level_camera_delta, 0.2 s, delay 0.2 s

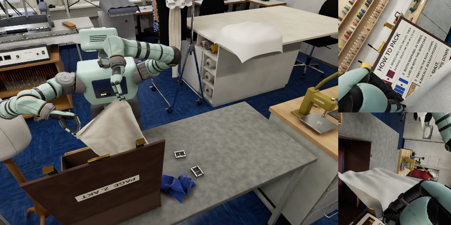R -375 570 620, 46 66 -59, 79 0 61, 0, tips 16 38 103, 19 47 106, 5 36 101. L -190 451 693, 19 96 -19, -5 20 98, 0, tips 11 -41 104, 19 -41 105, 4 -43 106. Base. Camera 935, -1 61 80, 100 2 0

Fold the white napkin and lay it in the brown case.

R525523512499500498500t502531480i497472485m499496498 L489473498499503476500t506466478i495526484m500514491
